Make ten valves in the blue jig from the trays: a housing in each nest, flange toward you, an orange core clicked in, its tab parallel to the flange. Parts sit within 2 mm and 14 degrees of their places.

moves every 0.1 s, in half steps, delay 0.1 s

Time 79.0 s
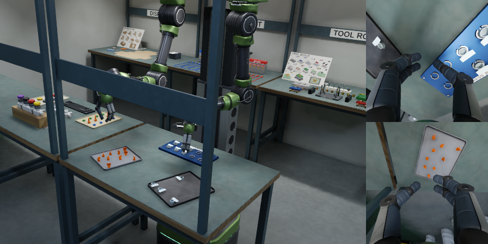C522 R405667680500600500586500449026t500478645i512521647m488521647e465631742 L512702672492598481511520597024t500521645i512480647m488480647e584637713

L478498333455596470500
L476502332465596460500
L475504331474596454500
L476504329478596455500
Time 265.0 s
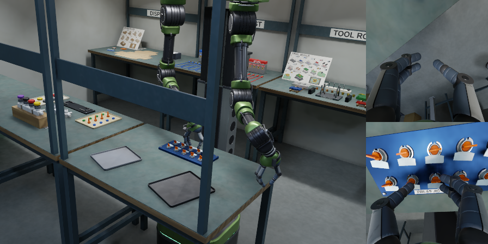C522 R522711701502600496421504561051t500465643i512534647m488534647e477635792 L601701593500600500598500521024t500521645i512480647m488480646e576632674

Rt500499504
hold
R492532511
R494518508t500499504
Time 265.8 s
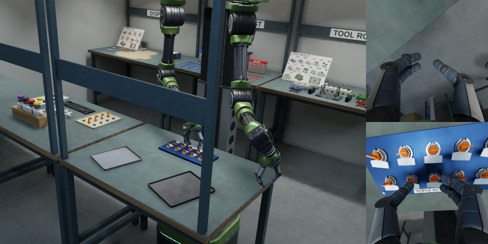C522 R522710702501600498421502561052t500464648i512534647m488534647e477635792 L601701593500600500598500521024t500521645i512480647m488480646e576632674

R476480465t500501499
R464488454t500501498
R458496449t500501497
R461502452
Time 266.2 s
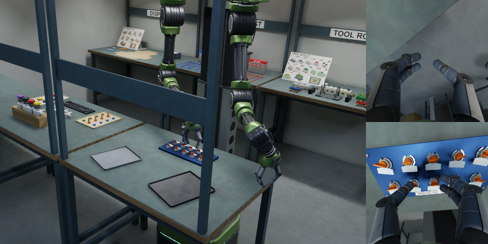C522 R519707697499600501421498561052t500465648i512534647m488534647e479636788 L601701593500600500598500521024t500521645i512480647m488480646e576632674

R470508463
R482514480
R492518494
R496522505
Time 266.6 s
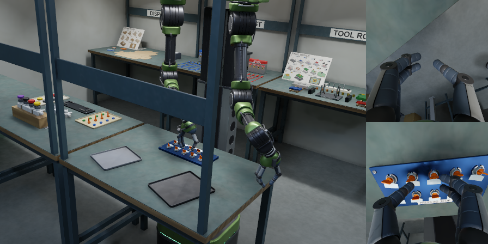C522 R514708690499600501421498561052t500465646i512534647m488534647e482637783 L601701593500600500598500521024t500521645i512480647m488480646e576632674

R497524508
R496528512
R494536515
R493542517
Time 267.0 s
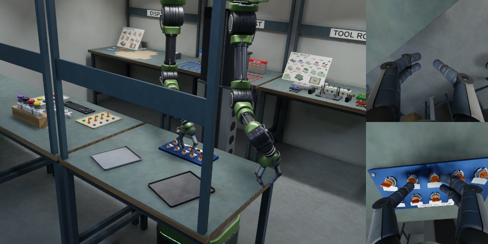C522 R513710689499600500421500561051t500466645i512534647m488534647e482637783 L601701593500600500598500521024t500521645i512480647m488480646e576632674

R491544519t500498502
hold
Rt500497503
hold
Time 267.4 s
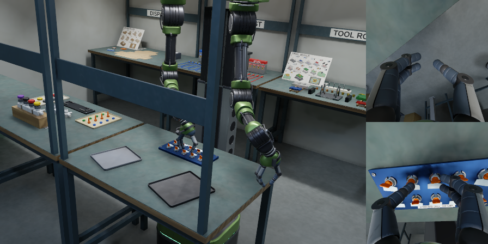C522 R513711689502600497421503561050t500467643i512534647m488534647e482637785 L601701593500600500598500521024t500521645i512480647m488480646e576632674

Rt500497504
Rt500496504
R494536515
R496524512t500496504
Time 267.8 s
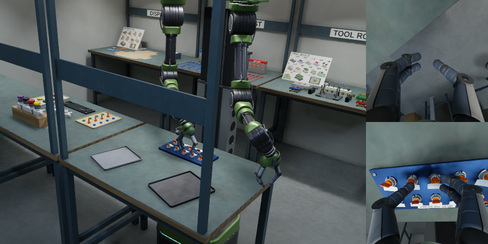C522 R513711690503600496421505561050t500466644i512534647m488534647e482637785 L601701593500600500598500521024t500521645i512480647m488480646e576632674

R500508507t500496504
R500494503
R504482498
R514478491
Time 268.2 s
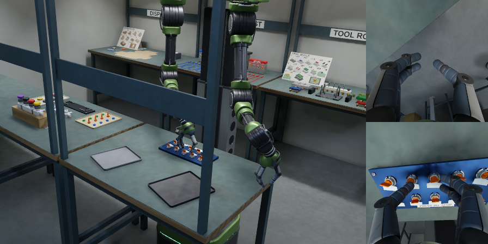C522 R513710690502600497421503561052t500465647i512534647m488534647e482637785 L601701593500600500598500521024t500521645i512480647m488480646e576632674

R529478481t500499500
R543484472t500502498
R550494465
R550500465t500502498
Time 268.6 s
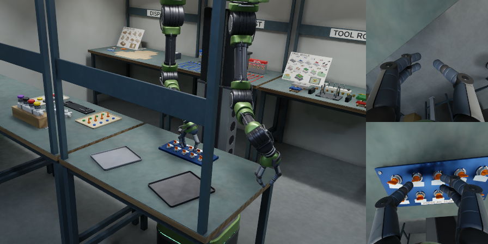C522 R516707687498600501421498561054t500463648i512534647m488534647e482637780 L601701593500600500598500521024t500521645i512480647m488480646e576632674

R541506471
R526510482
R513514492
R503518502
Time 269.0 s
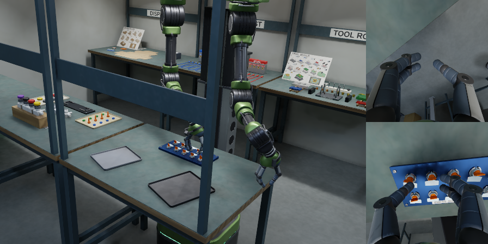C522 R524708681498600501421498561052t500465646i512534647m488534647e484638773 L601701593500600500598500521024t500521645i512480647m488480646e576632674

R498522506
R496526509
R493534513
R491542516
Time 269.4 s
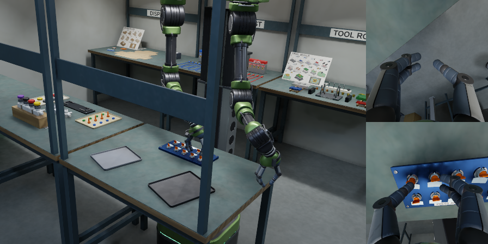C522 R524710681499600500421499561052t500465645i512534647m488534647e484638772 L601701593500600500598500521024t500521645i512480647m488480646e576632674

R489546519
R489546519
hold
Rt500498503
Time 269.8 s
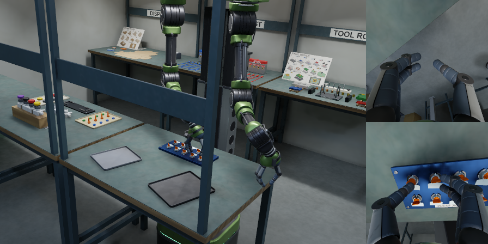C522 R524711681502600497421503561051t500466644i512534647m488534647e484638774 L601701593500600500598500521024t500521645i512480647m488480646e576632674

hold
hold
R493524513
R497508508t500499504
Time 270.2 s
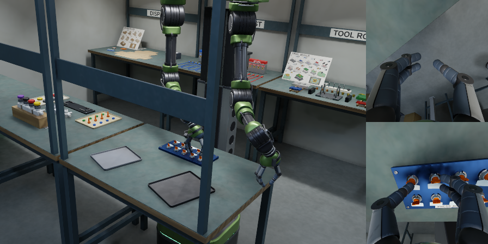C522 R524711681503600496421505561051t500465644i512534647m488534647e484638774 L601701593500600500598500521024t500521645i512480647m488480646e576632674

R500492503
R503480502
R511478513
R520476527
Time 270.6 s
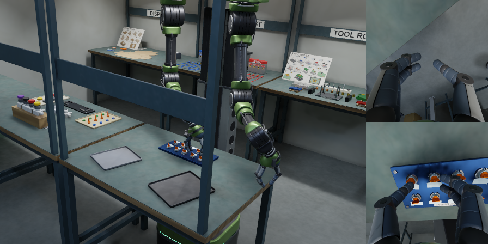C522 R524710681501600499421501561052t500464647i512534647m488534647e484638773 L601701593500600500598500521024t500521645i512480647m488480646e576632674

R533484546t500501499 L501496506500500500500
R539492558t500501498
R539500558
R532506548
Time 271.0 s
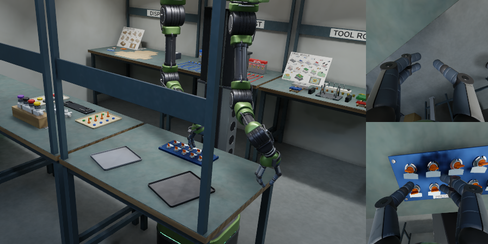C522 R529707687498600501421498561052t500465647i512534647m488534647e483638776 L601701593500600500598500521024t500521645i512480647m488480646e576632674

R522512531
R511516515
R501520508
R497522508
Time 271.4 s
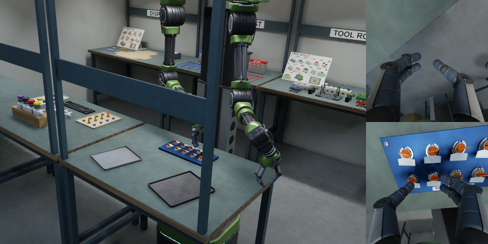C522 R533708692498600501421498561051t500465646i512534647m488534647e481637779 L601701593500600500598500521024t500521645i512480647m488480646e576632674

R496526509
R492534514t500499500
R490542517 L499500502
R487548518
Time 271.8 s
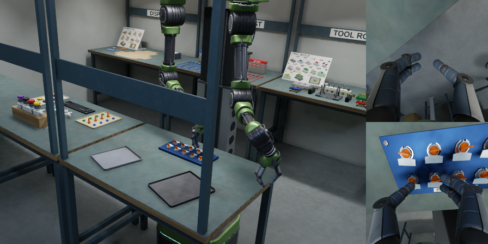C522 R533710693500600499421501561049t500467644i512534647m488534647e481637779 L601701593500600500598500521024t500521645i512480647m488480646e576632674

R487546518t500496502
Rt500496503
Rt500495504
hold
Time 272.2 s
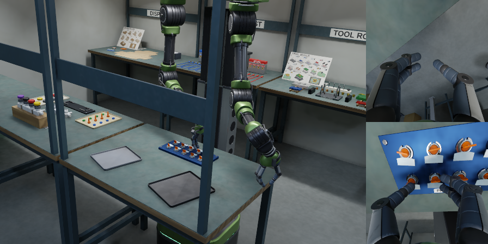C522 R533711693503600496421504561050t500467643i512534647m488534647e480637781 L601701593500600500598500521024t500521645i512480647m488480646e576632674

R489540515
Rt500496505
R492532511
R495516506
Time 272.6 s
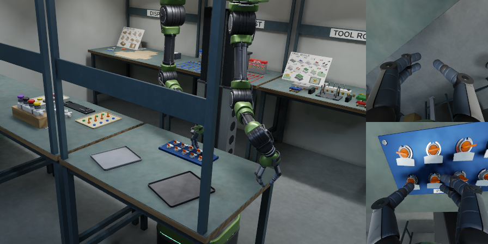C522 R533711693503600496421505561051t500465644i512534647m488534647e480637781 L601701593500600500598500521024t500521645i512480647m488480646e576632674

R499502502
R501490498
R504480498
R503476500
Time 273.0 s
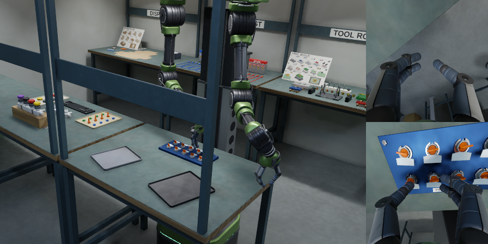C522 R533710693501600499421502561052t500464648i512534647m488534647e480637780 L601701593500600500598500521024t500521645i512480647m488480646e576632674

R502474497502490504500t500501499
R499474492502472504500t500502498
R498478479502448504500t500503497
R496482465503422507500
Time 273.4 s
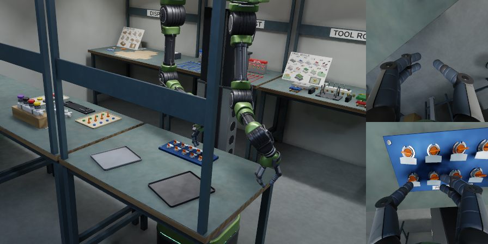C522 R533706692498600501418498557053t500463648i512534647m488534647e481638778 L601701593500600500598500521024t500521645i512480647m488480646e576632674

R497488453503402507500
R496492448501390508500
R497498446501388508500
R498506449500386507500
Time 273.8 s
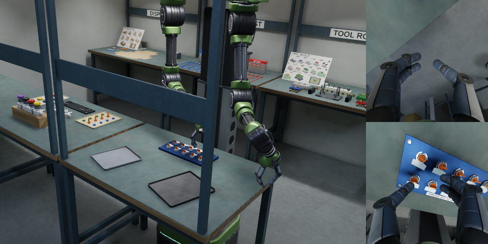C522 R532704685493600500401493510051t500465646i512534647m488534647e486638767 L601701593500600500598500521024t500521645i512480647m488480646e576632674

R498514454500396507500
R499524464499414504500
R498524476498440503500
hold
